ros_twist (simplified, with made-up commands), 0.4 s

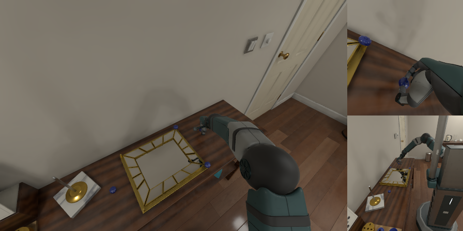R 420 600 835, 1 1 -100, 53 85 1, 14, tips 17 26 107, 17 66 108, 6 44 65. Base. Head 57 46. Camera -16 241 1514, 38 59 -72, 84 -54 0

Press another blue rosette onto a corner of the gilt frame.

twist: {linear: {x: -0.112, y: -0.182, z: 0.042}, angular: {x: -0.01, y: 0.00, z: -0.03}}
gripper: {position: 0.000}
thumb: {thumb_x: 0.000, thumb_y: 0.000, thumb_z: 0.000}
index: {index_x: 0.000, index_y: 0.000, index_z: 0.000}
middle: {middle_x: 0.000, middle_y: 0.003, middle_z: -0.006}
cmd_vel: {linear: {x: 0.000, y: 0.000}, angular: {z: 0.000}}
head: {pan: 0.00, tilt: 0.00}
